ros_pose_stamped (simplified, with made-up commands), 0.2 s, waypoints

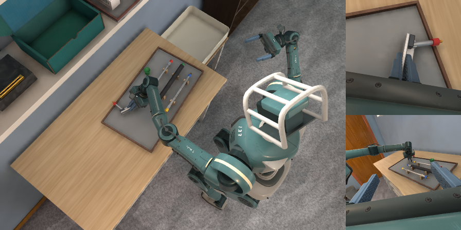R 300 -373 287, 52 85 -7, 85 -53 -7, 110. L 643 172 42, 22 57 -79, 93 -37 0, 7. Base. Camera 149 535 1420, 20 -32 -93, -78 -62 5
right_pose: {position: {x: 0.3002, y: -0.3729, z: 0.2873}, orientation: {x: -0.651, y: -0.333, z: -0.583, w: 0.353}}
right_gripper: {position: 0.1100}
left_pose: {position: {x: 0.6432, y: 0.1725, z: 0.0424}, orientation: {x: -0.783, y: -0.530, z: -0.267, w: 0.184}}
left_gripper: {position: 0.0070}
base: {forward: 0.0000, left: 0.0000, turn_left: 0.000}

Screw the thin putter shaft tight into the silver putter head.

right_pose: {position: {x: 0.3060, y: -0.3674, z: 0.2768}, orientation: {x: -0.666, y: -0.330, z: -0.576, w: 0.339}}
right_gripper: {position: 0.0700}
left_pose: {position: {x: 0.6432, y: 0.1725, z: 0.0494}, orientation: {x: -0.784, y: -0.530, z: -0.266, w: 0.185}}
left_gripper: {position: 0.0000}
base: {forward: -0.0003, left: 0.0002, turn_left: 0.000}
